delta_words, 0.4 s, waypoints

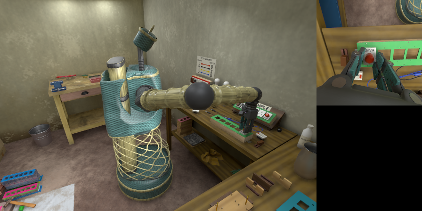R 531 624 896, 0 100 0, -17 0 98, 32. Base. Camera 1444, -2 44 90, 100 4 0

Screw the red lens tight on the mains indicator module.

R right 1 down 2 ccw 10 close 15 B500500500
